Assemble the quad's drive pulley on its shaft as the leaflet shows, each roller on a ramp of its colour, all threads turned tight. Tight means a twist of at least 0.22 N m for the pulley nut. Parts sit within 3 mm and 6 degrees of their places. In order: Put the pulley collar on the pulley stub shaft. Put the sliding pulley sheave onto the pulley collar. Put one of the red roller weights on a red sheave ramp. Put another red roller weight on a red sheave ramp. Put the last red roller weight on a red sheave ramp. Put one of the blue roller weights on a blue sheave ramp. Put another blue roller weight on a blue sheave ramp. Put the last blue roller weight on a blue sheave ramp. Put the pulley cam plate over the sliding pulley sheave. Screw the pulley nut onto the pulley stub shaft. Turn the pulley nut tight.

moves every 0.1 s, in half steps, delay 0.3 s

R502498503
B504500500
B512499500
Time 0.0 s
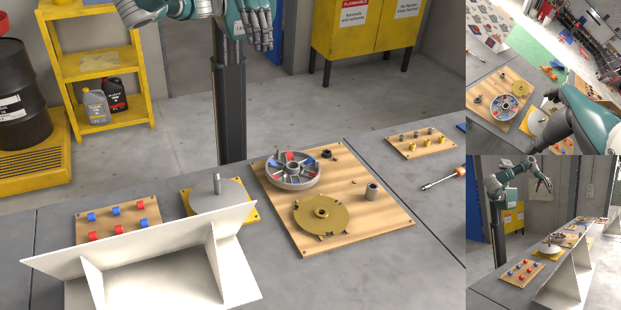C538 R515599497500600500537500407096t515488623i521606624m504606625r487607622l472604602e433589531

B525499500
B536498500
B543498500
R503502498 B545497500
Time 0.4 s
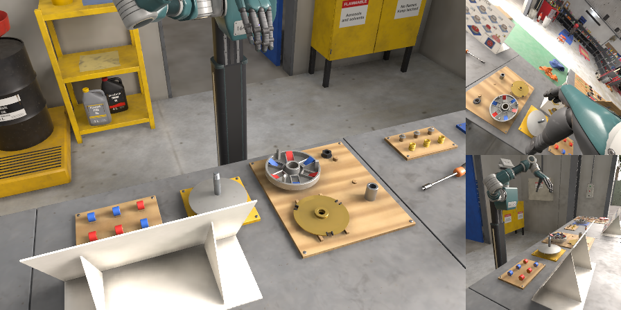C538 R516598494501600500537499407096t515488623i521606624m504606625r487607622l472604602e434590527

B542497500
B534498500
B522499500
hold
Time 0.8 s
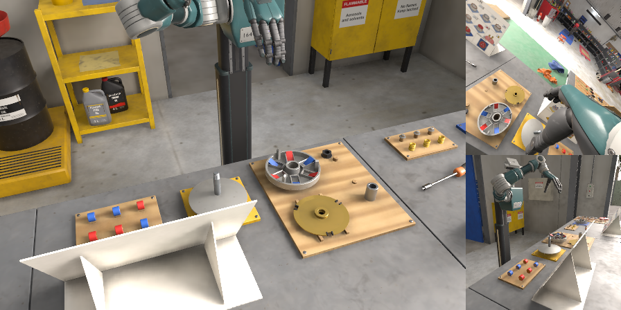C538 R522599475500600500537500407096t515488623i521606624m504606625r487607622l472604602e440590510

hold
hold
hold
hold
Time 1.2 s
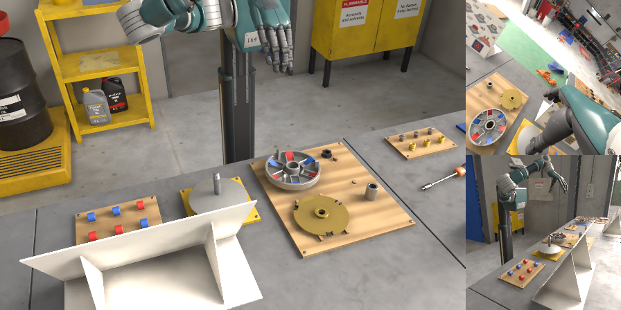C538 R523599471501600500537500407096t515488623i521606624m504606625r487607622l472604602e441589505

hold
hold
hold
hold
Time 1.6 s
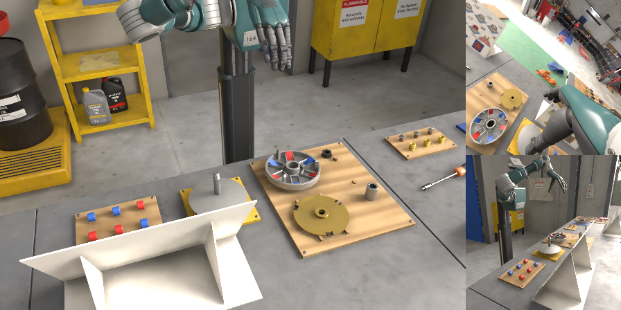C538 R523599471501600500537500407096t515488623i521606624m504606625r487607622l472604602e441590505

hold
hold
hold
Ri501500500r500492501l500499501
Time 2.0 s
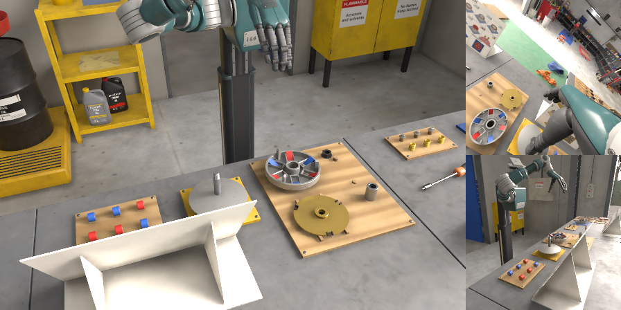C538 R523599471501600500537500407096t515488623i521606624m504606625r487607622l472604602e441589505

Ri502500500m501500500r500462496l502480507
Rm502500500r502437471l505448498
Ri502500500m502500500r502446450l507437471
Rr502473451l505458452
Rr501495473l502486464
Rl500500482
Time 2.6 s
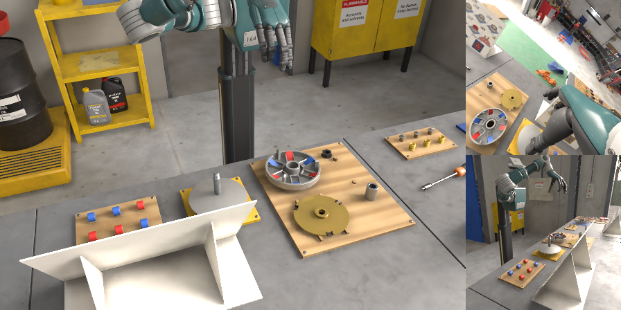C538 R523599471501600500537500407096t515488623i523605624m505606625r488553606l475566607e441589505

Rr500501497l500501496
R507504503t500505501i500492501m500494500l501501496
R514510500500498500500t500511501i500486501m500489500
R529524498500496500500t500511501i500486500m500488500
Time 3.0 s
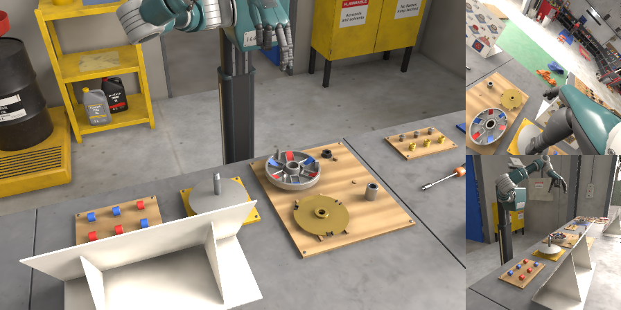C538 R523599471501600500537500407096t515488623i524605624m506606625r490540567l478538562e441589505

R548540493500492500500t500512500i500489500m500488500
R566560489500490500500t500512500i500488500m500488500
R581574486500488500500t500513500i500488500m500488500
R590580485500486500500t500512500i500495500m500488500
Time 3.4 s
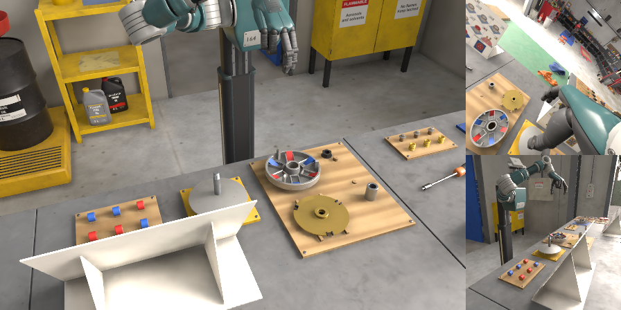C538 R527602470501600500539500408079t515499624i524590625m506595625r490541566l479539560e443590504

R595582485498484501500t500504500i500496500m500495500
R594584483497484499500t500503500m500496500
R592584484499486498500i500498500
R592584484499486498500t500512499i499494500m500493499r500500498l500500498
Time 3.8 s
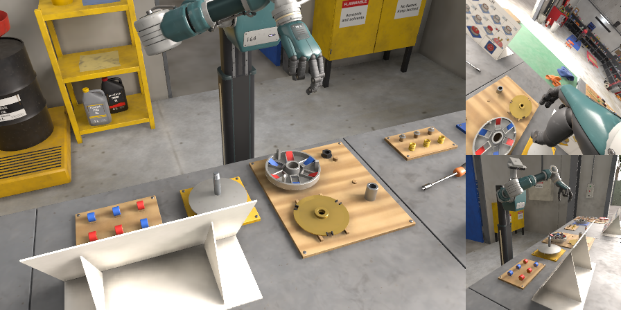C538 R543617467500600501547501412051t515513624i524579625m506580625r490541566l479539560e452595500

R592582484500486500500t500501500i500499500m500499500r501500500l500499500
R594582483497484499500t499500500i500501500l500500501
R594582483499484498500t500496500r500500501l500500501
R592586484499484498500
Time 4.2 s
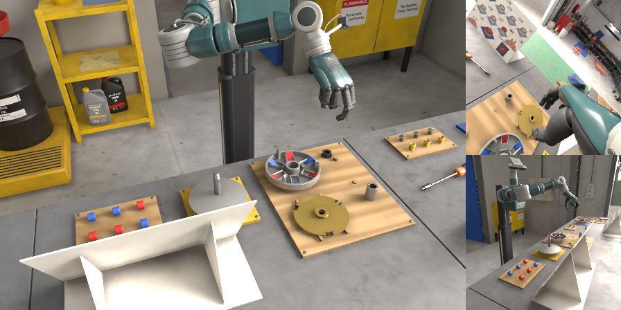C538 R564636462500600501557501418039t515520624i523574625m506575625r490540565l479539559e470605496

R585590484499482498500
R574594486497484499500
R559596489
R542590495
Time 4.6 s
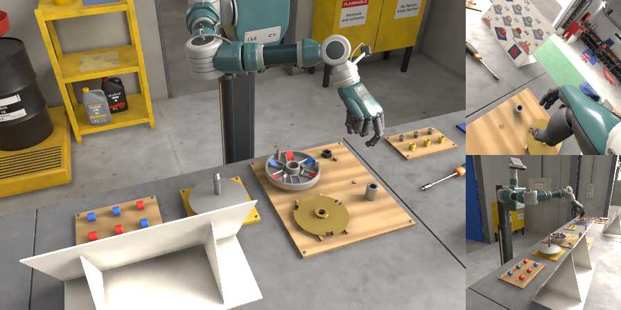C538 R583654459500600501566501425046t515516624i524577625m506577625r490540566l478539560e486613496

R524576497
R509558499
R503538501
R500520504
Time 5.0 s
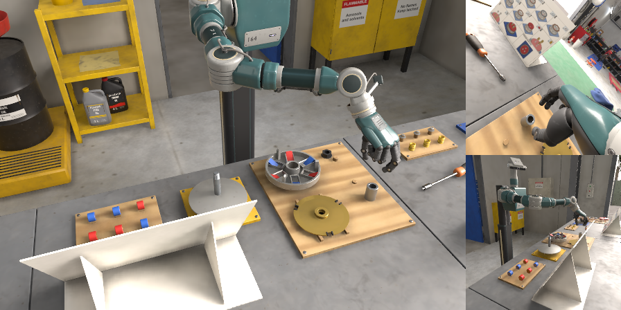C538 R592672457499600500569501428046t515516624i524577625m506577625r490540566l478539560e495622498

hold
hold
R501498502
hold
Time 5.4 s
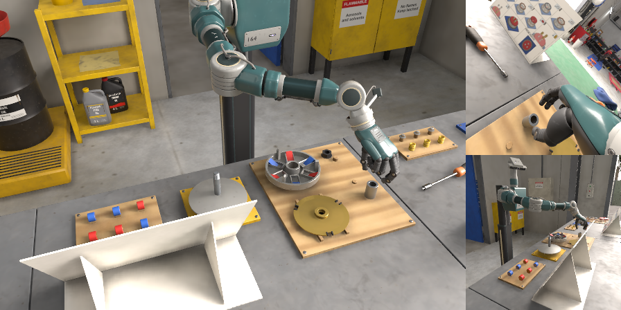C538 R592677457500600500569500428046t515516624i524577625m506577625r490540566l478539560e496624499

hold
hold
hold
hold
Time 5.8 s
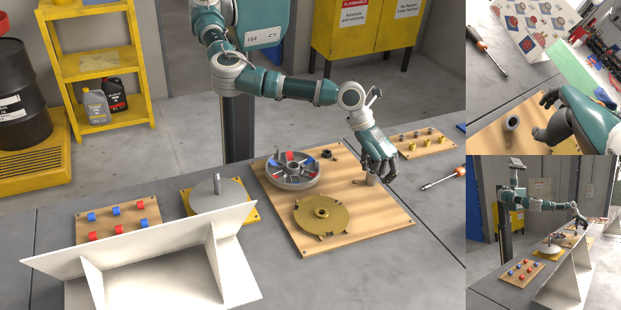C538 R592677457500600500569500427046t515516624i524577625m506577625r490540566l478539560e496624499

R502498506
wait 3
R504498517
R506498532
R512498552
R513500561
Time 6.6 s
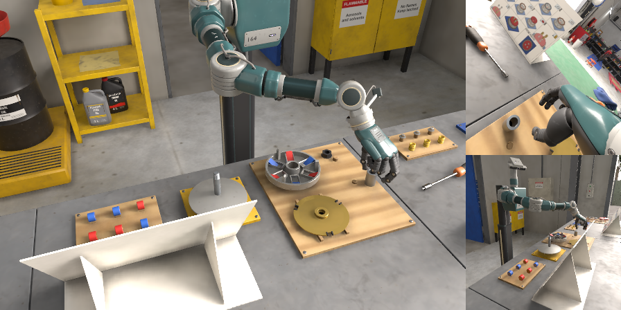C538 R592677457500600500569500427046t515516624i524577625m506577625r490540566l478539560e495624499

R511500555
R507500538
R505500518
hold
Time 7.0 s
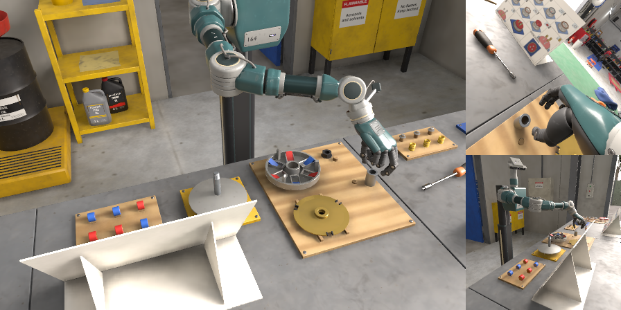C538 R594677465500600500569500428046t515516624i524577625m506577625r490540566l478539560e495624499

hold
hold
hold
R499510503
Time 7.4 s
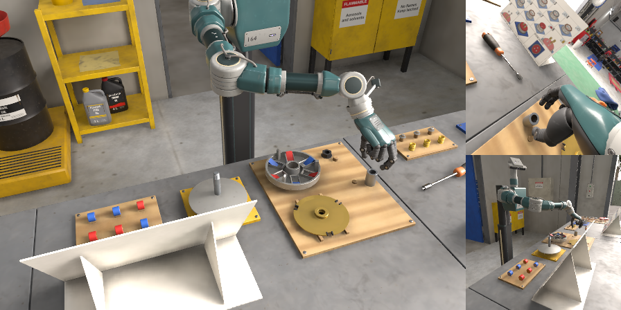C538 R595677470500600500569500427046t515516624i524577625m506577625r490540566l478539560e495624499

R498524501
R497542499
R499548498t500503500i500497500m500497500
R501544502t500505500i500495500m500495500
R502530503i500495500m500495500
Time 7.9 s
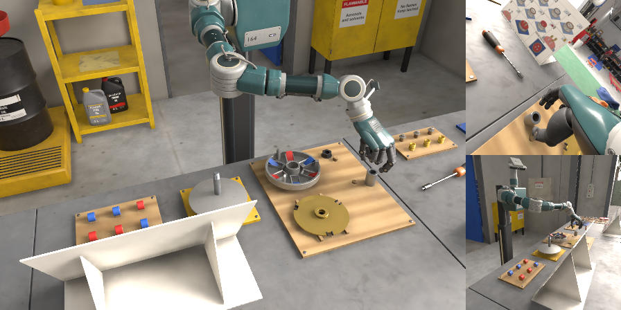C538 R595682469500600500569500427046t515516624i524577625m506577625r490540566l478539560e495626499

R500514504t500504500i500495500m500495500
Rt500503500i500495500m500495500
Rt500503500i500495500m500495500
Rt500503500i500495500m500495500
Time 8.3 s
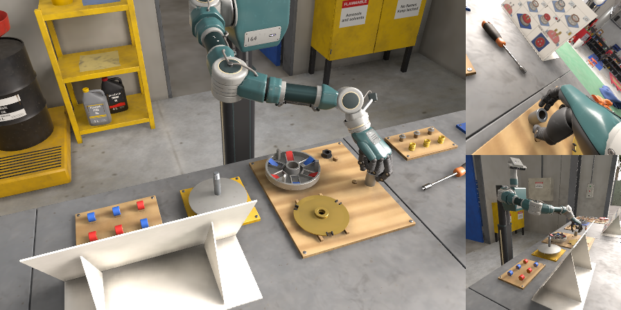C538 R595689469500600500569500427036t515521624i524572625m506572625r490540566l478539560e496630500

Rt500503500i500494500m501500500
Rt500503500i500494500m500502500
Rt500504500i500499500
Rt500505499i499496499m500496499
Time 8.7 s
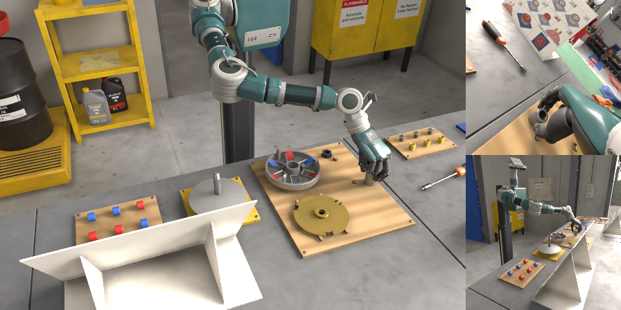C538 R595689469500600500569500427028t515524624i524567626m506567626r490540566l478539560e495630500

Rt501516496i498491497m500489497r500500498l501501498
Rt503527491i498485495m500485495r500500497
Rt504530489i498483494m499486494l501500497
R501492502t503525492i498486496m499489496r500500497l500500497
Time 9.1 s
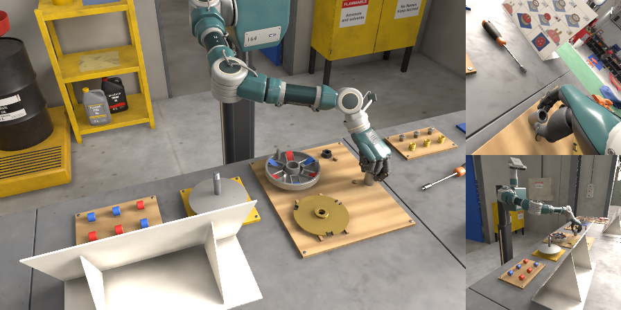C538 R595689470500600500569500427025t515526624i524565626m506567625r490540566l478539560e495630500

R502482503i498486495r500500497
R499458503r500500497l500500498
R494434502r500500497l501501498
R472414497500502500500t503526491i497485495m500489496l501501498
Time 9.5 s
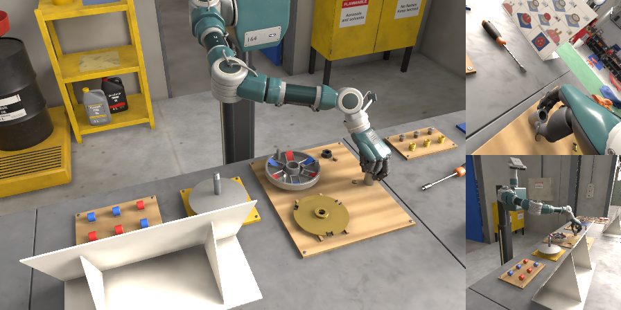C538 R595687469500600500569500427021t515527624i524563626m506564625r490540562l479540556e495629500

R441412493500504500500t504530488i496484494m500487494r500501497l500501498
R409428487500508500500t504533486i496482493m500486493l500500498e417474484
R388452484500512500500t505534486i496481493m500485493l500501498
R378474483501512502500r500501498
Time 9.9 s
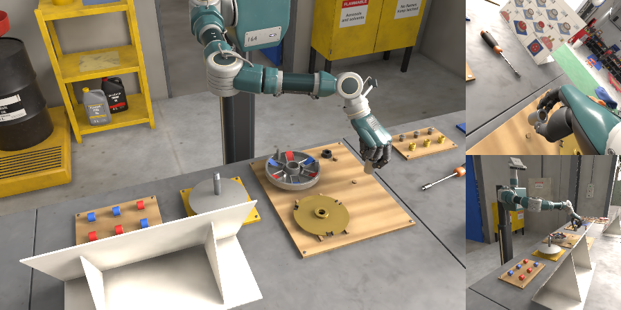C538 R591675469500600500568500427021t515527624i525563625m506564625r490540559l479541553e493624498

R375480482501512502500l500501499
R375482482501512502500
R373482483500512500500i497480492r499502499
R373482483500510500500
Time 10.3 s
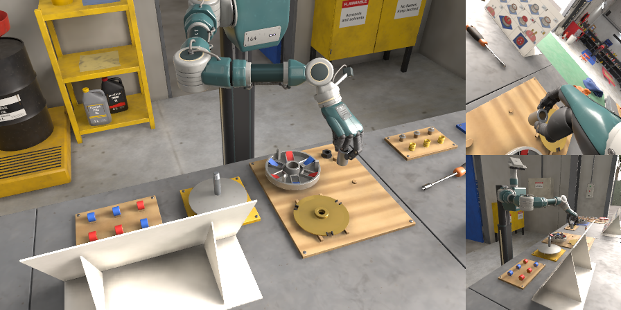C538 R568666465500600499563499422021t515528624i523563626m506564625r490542556l479542551e473619496

R375482482501510502500
R378482483501512502500
R378482483501512502500
R376480484500512500500
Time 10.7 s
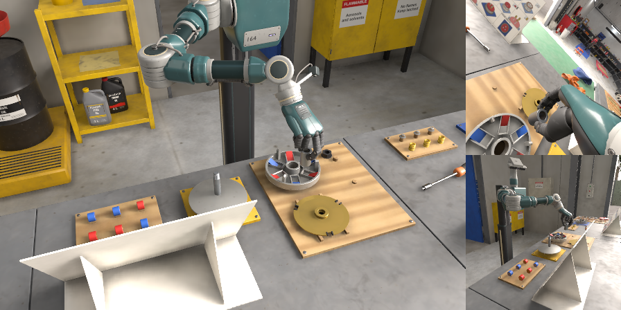C538 R540662460500600499556499417021t515528624i523563626m506564625r490543556l478542551e445617501

R375480482500510500500
R379482485500510500500
R386482485501510502500
R402484487501510502500
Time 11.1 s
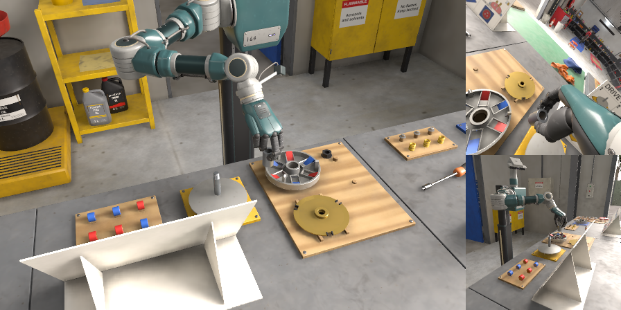C538 R517659457500600499549499413021t515528624i523563626m506564625r490543556l478542551e430615508

R419486488500508500500
R441490493500506500500
R462494496
R481496500
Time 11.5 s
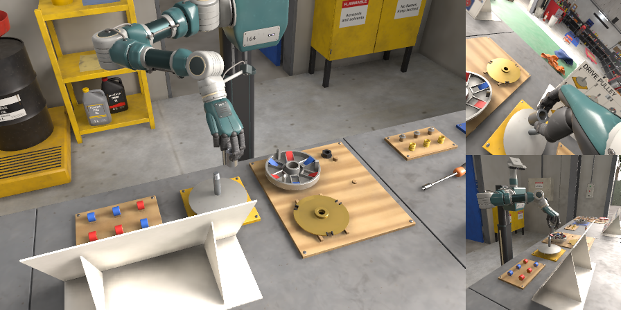C538 R493656453500600500543500410021t515528624i523563626m506564625r490543556l478542551e414614521

hold
hold
hold
hold
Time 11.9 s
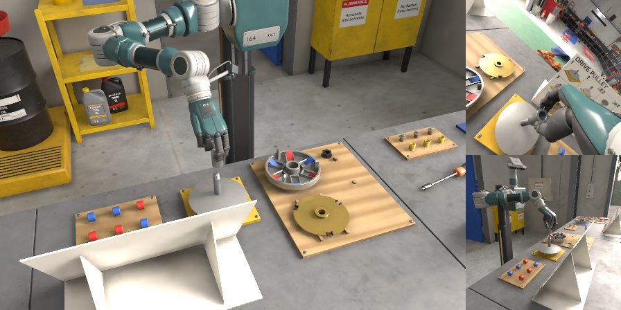C538 R488655452500600500542500409021t515528624i523563626m506564625r490543556l478542551e411613524

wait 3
R499506498
R496516493
R496532493
R497544495
R500556500
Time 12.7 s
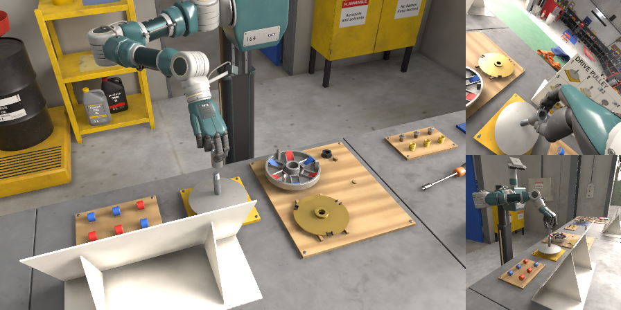C538 R487657451500600500542500409021t515528624i523563626m506564625r490543556l478542551e411614524

R501564502
R502562503
R500558504
R500542504
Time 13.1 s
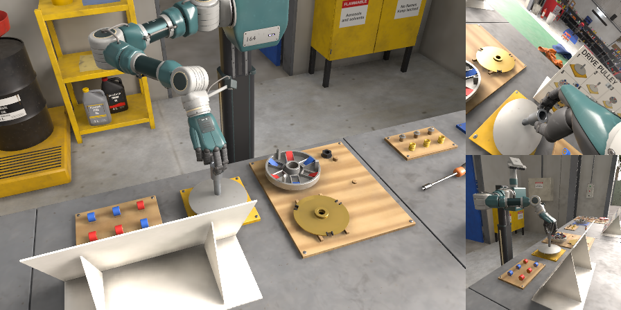C538 R487666450500600500542500409021t515528624i523563626m506564625r490543556l478542551e411615524

R500526504e500502500
R502510503e502494496
Re500498500
hold
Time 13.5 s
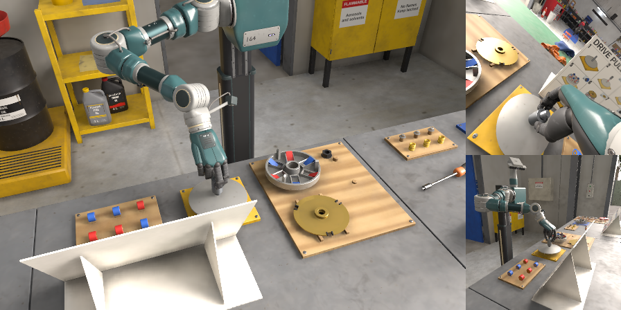C538 R487677450500600500542500409021t515528624i523563626m506564625r490543556l478542551e412618524

hold
hold
R500500504t503518495i499490497m500492497
Rt500501500i500499500m500499500
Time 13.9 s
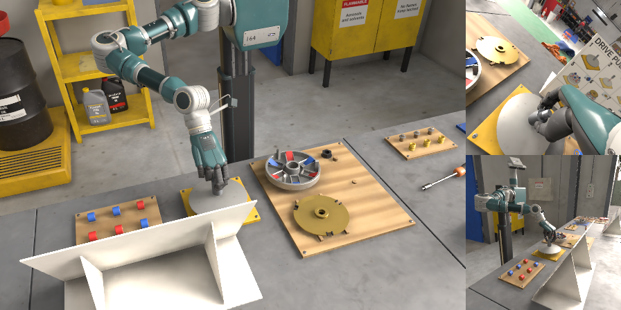C538 R487678450500600500542500409021t515528624i523563626m506564625r490543556l478542551e412618524

Rt500499500i500501500m500501500
Rt500499500i499502500m500501500
Rt500498500i499502500m500502500
R501498502t500498500i499502500m500502500
Rt500493500i500509499m500508499r500498504l500499503
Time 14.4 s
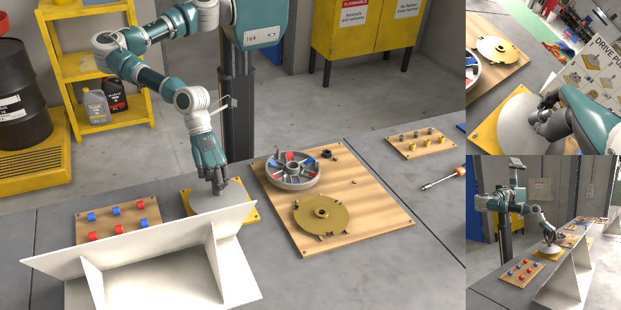C538 R487678450500600500542500409025t514526624i524565626m506566625r490543556l478542551e412618524

Rt501492500i500510499m500510499
Ri501508500m500507500r500498507l501498506
Ri500503500r500500504l500499503
Rt500499500r500500504l500500503
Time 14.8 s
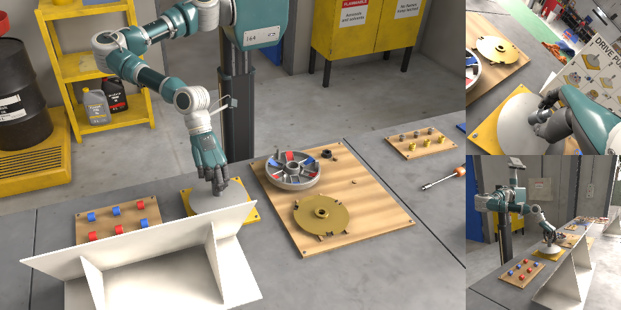C538 R487678450500600500542500409038t515520624i523573625m506574625r490542558l478541553e412618524

R502492503t500495500i500504500m500504500l500500502
R502480503t500494500i500506500m500506500r500500502
R502458503r500500502
R503432505l501500501
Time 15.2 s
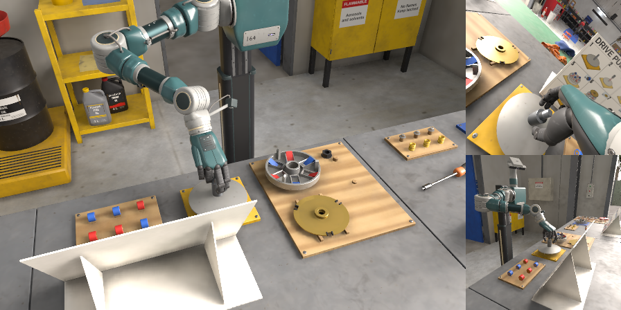C538 R487678450500600500542500409045t515517624i523576625m506576625r490541563l478540557e412618524

R525424517r500499501
R561434537r500499501
R594458554l500499501
R611480562501498502500e547500454
